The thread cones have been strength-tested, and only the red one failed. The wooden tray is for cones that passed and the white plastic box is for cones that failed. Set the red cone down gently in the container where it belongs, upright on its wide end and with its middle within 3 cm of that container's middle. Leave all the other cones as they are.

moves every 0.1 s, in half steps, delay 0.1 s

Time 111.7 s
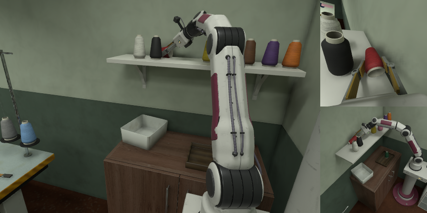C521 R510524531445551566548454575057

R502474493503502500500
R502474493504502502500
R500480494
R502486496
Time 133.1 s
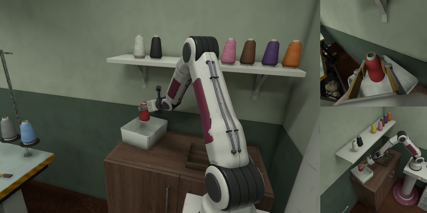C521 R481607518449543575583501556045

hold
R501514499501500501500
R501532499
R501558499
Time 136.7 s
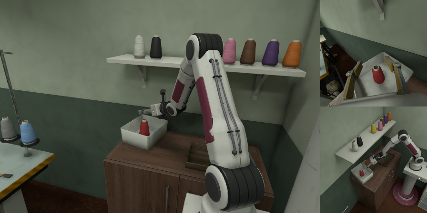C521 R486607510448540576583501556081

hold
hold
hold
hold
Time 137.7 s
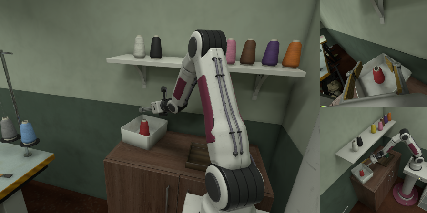C521 R487604509448540576583501556082

done
